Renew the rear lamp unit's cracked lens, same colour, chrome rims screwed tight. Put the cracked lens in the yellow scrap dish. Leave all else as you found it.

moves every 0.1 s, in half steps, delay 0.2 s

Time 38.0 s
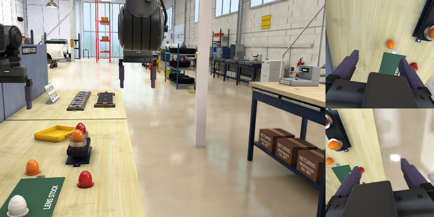C511 R478530513500600500599500515094e487486423 L381546490500600500599500516094e369486401

hold
B500500497
B501500490
B502500480
B502500470
B502499460
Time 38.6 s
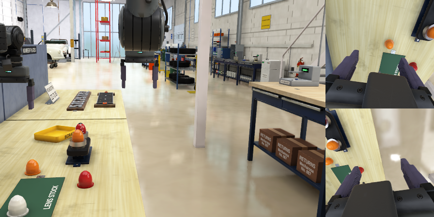C511 R481530512500600500599500513094e487486422 L383546491500600500599500513094e370486402

B503499452
B504499444
B505499437
B505499432
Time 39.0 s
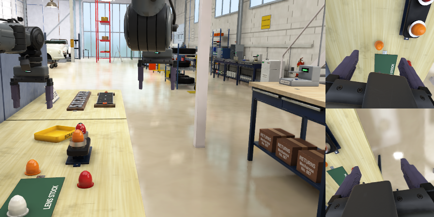C511 R497530505500600500600500500094e491486416 L398546498500600500600500500094e372486410

B505499428
B505499424
B505499422
B505499422
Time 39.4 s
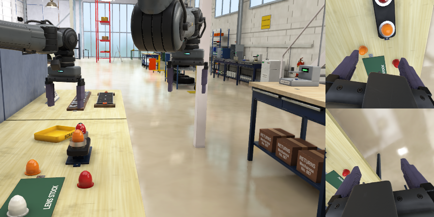C511 R522530490500600500598500479094e497486405 L423546504500600500598500479094e379486423

B505499423
B505499425
B505499429
B505499433
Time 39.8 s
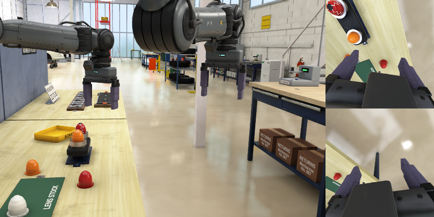C511 R545530467500600500590500456094e500486391 L452546505500600500590500456094e389486437

B504499438
B503500446
B503500454
B503500462
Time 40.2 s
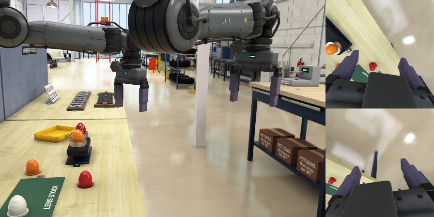C511 R559530445500600500579500439094e500486378 L476546500500600500579500439094e401486446

B502499471
B501499481
B501500491
hold
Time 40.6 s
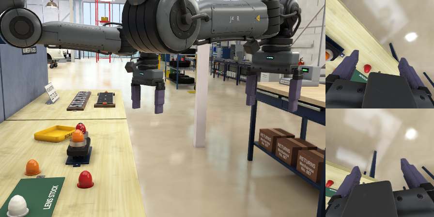C511 R565530431500600500572500431094e498486371 L488546495500600500572500431094e409486450

hold
hold
hold
hold
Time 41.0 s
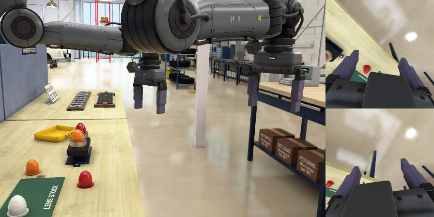C511 R565530430500600500571500430094e498486370 L489546495500600500571500430094e410486451

R500502500 L500502500
R500512500e500512500 L500512500e500512500
R500528500e500528500 L500528500e500528500
R499542498e500538500 L499542498e500538500
R500550500e499540498 L500550500e500540500
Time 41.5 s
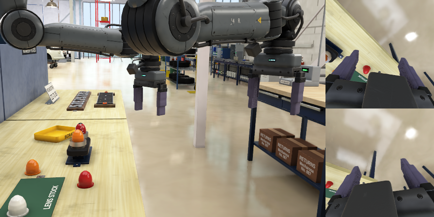C511 R565532430500600500571500430094e498487370 L489549495500600500571500430094e410487451

R500546500e500540500 L500548500e500540500
R500540500e500540500 L500540500e500540500
R500538500e500540500 L500538500e500540500
R500538500e500540500 L500536500e500540500
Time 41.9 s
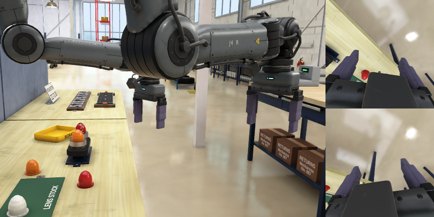C511 R565543430500600500571500430094e498495370 L489559495500600500571500430094e410496451

R500532500e501540502 L500532500e500540500
R500520500e501532502 L500520500e500532500
L500506500
hold
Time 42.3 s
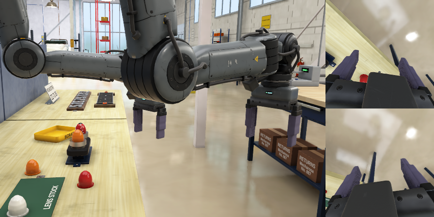C511 R565551430500600500571500430094e498504370 L489567495500600500571500430094e410505451

hold
hold
R500500500
L494500505500504500500
L481498514500510500500
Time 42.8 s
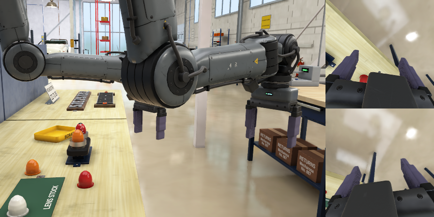C511 R565551430500600500571500430094e498506370 L489567495500600500571500430094e410507451

L460496526500516500500
L438492540500522500500
L420490550500524500500
L417490555500526500500
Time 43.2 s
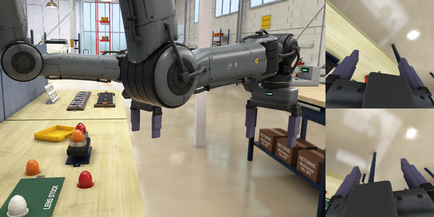C511 R565551430500600500571500430094e498506370 L485566498500600500566500425094e408507450

L415490556500526500500
L415490556500524500500
L415490556501524502500
L415490556501526502500
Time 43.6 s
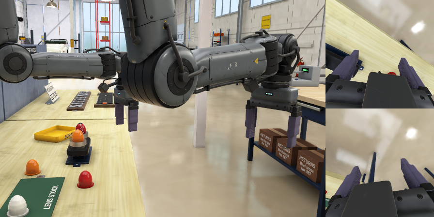C511 R565551430500600500571500430094e498506370 L467564510501600500550500413094e402508447

L415490556500526500500
L415490556500524500500
L415490556501524502500
L415494556501526502500
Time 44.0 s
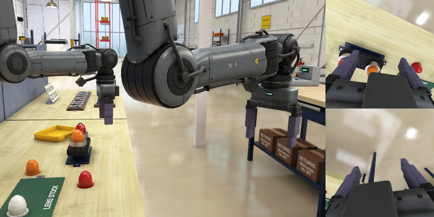C511 R565551430500600500571500430094e498506370 L447561523501600500532500405094e401508445

L420502553500524500500
L431512548500522500500
L450522534501518502500
L473526517501510502500
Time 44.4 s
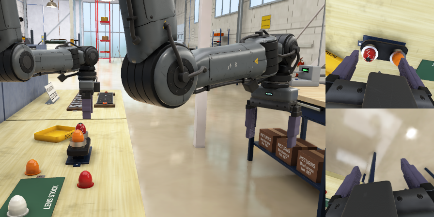C511 R565551430500600500571500430094e498506370 L429560535501600500514500401094e403508450

L492522506
L498510501
L500502500
hold
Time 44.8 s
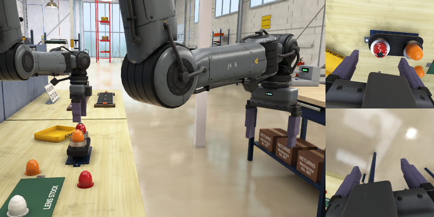C511 R565551430500600500571500430094e498506370 L422565540500600500504500400094e401507454

hold
L499516498500500500477
L499534498
L499550496
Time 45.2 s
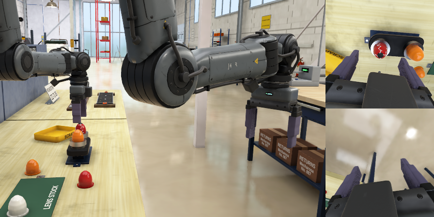C511 R565551430500600500571500430094e498506370 L422566540500600500505500400094e400507453

L500558497
L500550500
L501534502
L500516500
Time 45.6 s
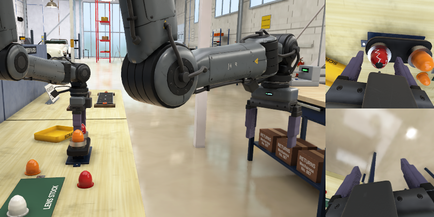C511 R565551430500600500571500430094e498506370 L421577539500600500505500400071e396507455

hold
L500500500
L500500500500500500472
hold
L500500500
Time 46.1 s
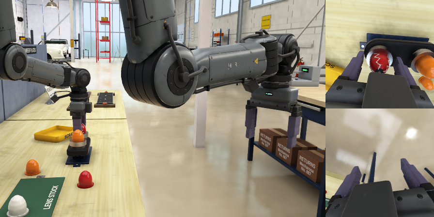C511 R565551430500600500571500430094e498506370 L421580539500600500505500400071e395507456

hold
hold
hold
hold
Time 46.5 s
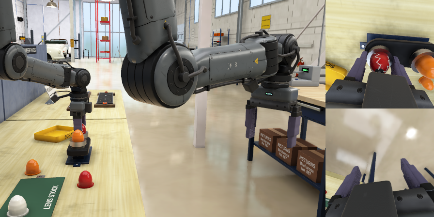C511 R565551430500600500571500430094e498506370 L421580539500600500505500400056e395507456

hold
L500500500500480500500
L500500500500456500500
L500500500500428500500
L500500500500404500500
L500500500500394500500
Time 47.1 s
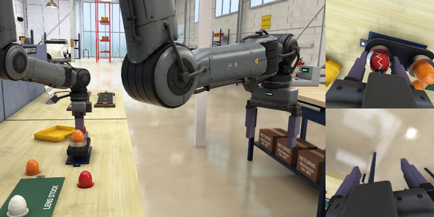C511 R565551430500600500571500430094e498506370 L421580539500600500528500404056e395507455

L500500503500392500500
L500500503500392500500
L500500503500392500500
L498500504500392500500
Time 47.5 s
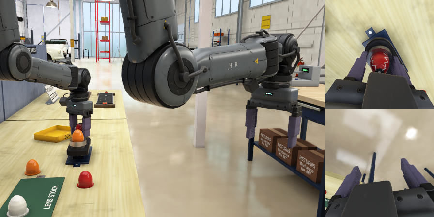C511 R565551430500600500571500430094e498506370 L422580539500600500589500454056e399507453

L498500504502394499500
L495500504503394500500
L495500504500392500500
L495500504500392500500
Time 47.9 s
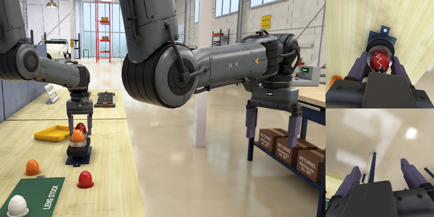C511 R565551430500600500571500430094e498506370 L422580539500600500594500534056e404507453

L492500503501396502500
L492500503501418502500
L491502501501446502500
L493502500500472500500
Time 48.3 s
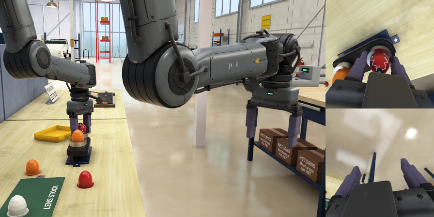C511 R565550430500600500571500430094e498506370 L422580539500600500542500591056e411506456

hold
hold
hold
L491502501501502502510
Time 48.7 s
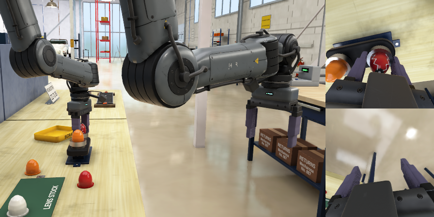C511 R565550430500600500571500430094e498506370 L423580539501600500524500597056e414505457

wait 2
L494500499
L503498500500514500500
L503500500500534500500
L498500501500560500500
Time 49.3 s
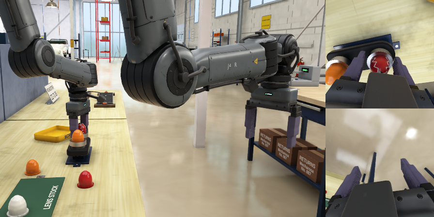C511 R565551430500600500571500430094e498506370 L421580539500600500524500597066e414505457

L498502501500586500500
L500502500500602500500
L500500500500606500500
L500500500500606500500
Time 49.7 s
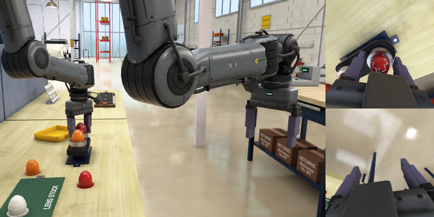C511 R565551430500600500571500430094e498506370 L421581539500600500564500577066e409506456

L502500499500608500500
L500500500500608500500
L500500500499606498500
L500502500499606498500
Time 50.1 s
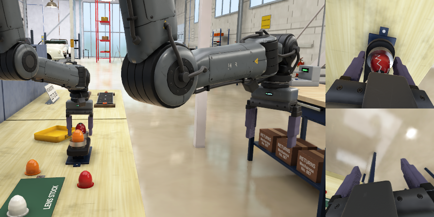C511 R565551430500600500571500430094e498506370 L422581539499600500600501505066e402507454

L501502502500606497500
L501500502502606499500
L500500500500606500500
L502500499500608500500
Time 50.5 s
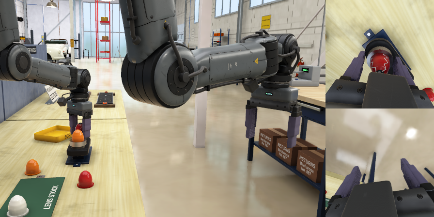C511 R565551430500600500571500430094e498506370 L422581539500600500571500430066e398507454

L501500502500608500500
L500502500500606500500
L500500500499606498500
L502500499497606500500
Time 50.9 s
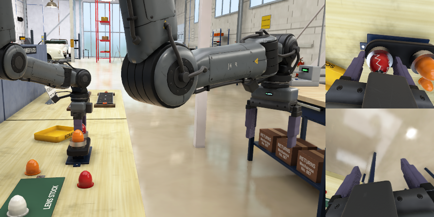C511 R565551430500600500571500430094e498506370 L422581539499600501495501400066e393507457

L503500500500606500500
L501500502500606500500
L497502500500606500500e469484542
L500500500499608498500
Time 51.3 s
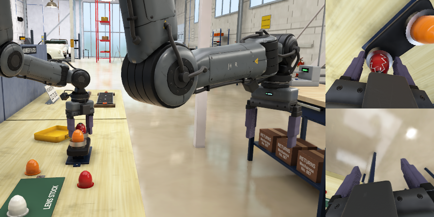C511 R565551430500600500571500430094e498506370 L422581539500600500423500436066e388505465

L502500499499606498500
L501500502500606500500e467474546
L500502500500606500500
L500502500499606498500e473472542
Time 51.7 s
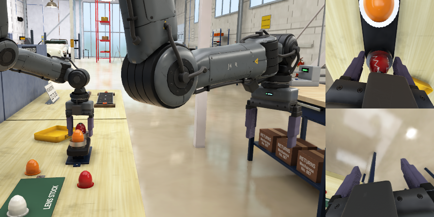C511 R565551430500600500571500430094e498506370 L422581539500600500401500513066e380500475

L498500501500606500500
L503498500500606500500
L502500499500606500500e484472536
L501500502500594500478
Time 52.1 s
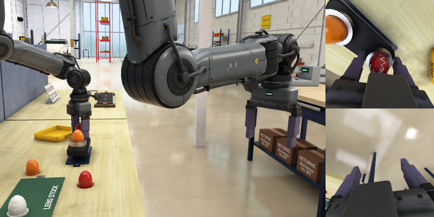C511 R565551430500600500571500430094e498506370 L422581539500600500443499582066e373494484

L503500500499572498500e487468537
L500500500499544498500
L498500501500516500500e495486516
L500500500500502500500
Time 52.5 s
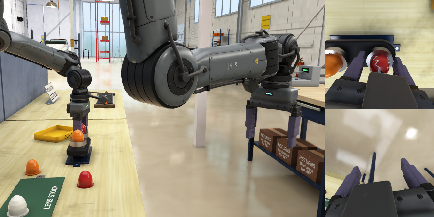C511 R565551430500600500571500430094e498506370 L422582539500600500509500600066e370487492

hold
hold
hold
hold
L500500500500478500500
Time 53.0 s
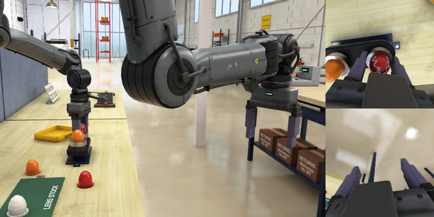C511 R565551430500600500571500430094e498506370 L422581539500600500517500599057e369485494

L500500500500452500500
L500500500500426500500e508522477
L500500500500404500500
L500500500500394500500
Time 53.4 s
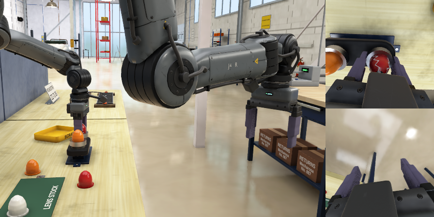C511 R565551430500600500571500430094e498506370 L422581539500600500492500600057e369487493

L500500500500392500500e519528464
L500500500500392500500
L500498500500394500500e526530461
L500498500500392500500
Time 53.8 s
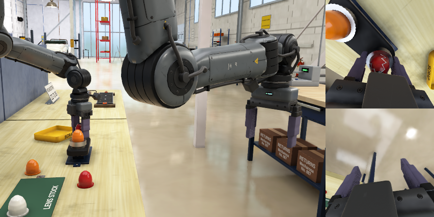C511 R565550430500600500571500430094e498506370 L422581539500600500422500562057e372493486

L500498500500392500500
L500498500500394500500e536528454
L500498500500392500500
L500498500500392500500
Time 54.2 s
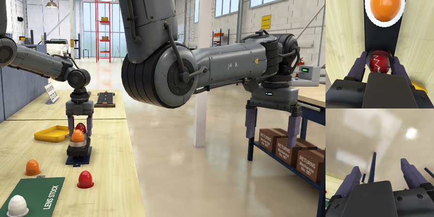C511 R565551430500600500571500430094e498506370 L422581539500600500401500485057e378499478

L502498499500392500500
L502498499500392500500
L500498500500394500500
L500498500500394500500
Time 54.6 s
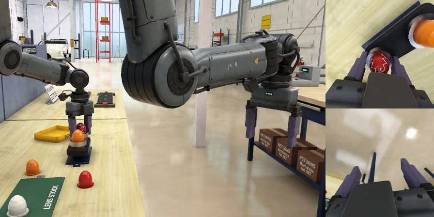C511 R565551430500600500571500430094e498506370 L422581539500600500445500416057e386504467

L500498500500392500500
L501496502500392500500
L501496502500392500500
L501496502502392499500
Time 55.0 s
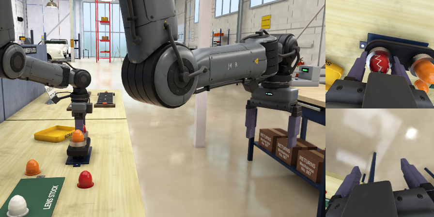C511 R565551430500600500571500430094e498506370 L422581539499600500524500403057e392506460

L501496502502394499500
L501496502500394500500
L501496502500392500500
L501496502500392500500
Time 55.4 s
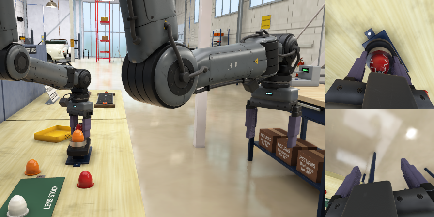C511 R565551430500600500571500430094e498506370 L422581539500600500588500452057e397507455

L501496502500392500500
L501496502500392500500
L501496502500394500500
L500496500500394500500
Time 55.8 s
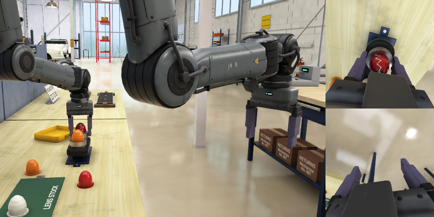C511 R565551430500600500571500430094e498506370 L422581539500600500594500533057e401507453

L500496500501396502500
L500494500500416500500
L500494500500442500500
L500494500500470500500
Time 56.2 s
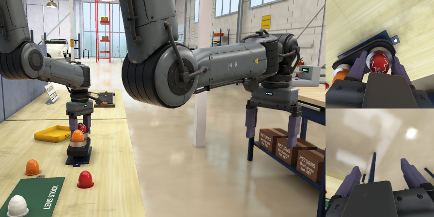C511 R565551430500600500571500430094e498506370 L422581539500600500543500590057e406507454

hold
hold
L500494500500502500510
hold
